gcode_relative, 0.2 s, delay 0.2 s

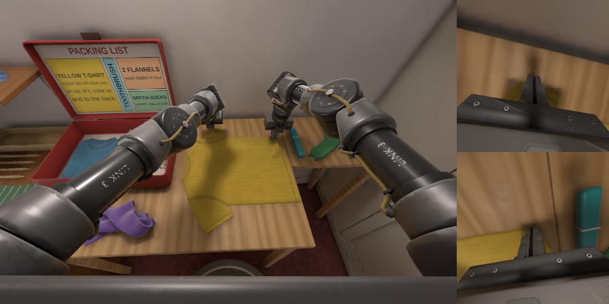R 691 -207 15, 4 0 -100, 3 -100 0, 4. L 759 82 17, 38 1 -92, 4 -100 0, 3. Base. Head 0 52. Camera 123 0 626, 62 0 -79, 0 -100 0

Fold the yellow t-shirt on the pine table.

T1 G91 G1 X-0.6 Y0.0 Z6.2 A-0.1 B-1.4 C0.0 S0.0
T2 G91 G1 X-1.5 Y0.2 Z8.3 A0.5 B-0.7 C0.0 S0.0
